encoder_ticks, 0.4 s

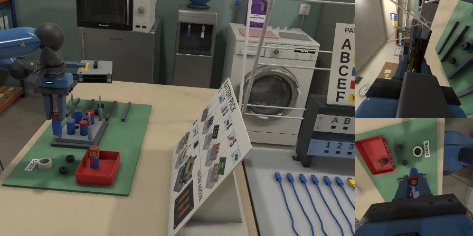R joints -10 11 91 0 -102 -80, 499 -145 951, 0 -1 -100, -100 0 0, 25. L joints -15 -20 83 -132 -37 48, 471 214 963, 98 20 0, 0 0 -100, 34. Torso joints 830. Base. Camera 863 -1061 1414, -2 90 -43, 100 5 7
1937,2176,3078,2044,888,1133,25,1877,1822,2993,548,1630,2600,34,830,0,0,2048

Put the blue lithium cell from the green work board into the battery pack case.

1819,2241,2990,2047,912,1251,0,1875,1821,2992,542,1623,2605,0,831,0,0,2048
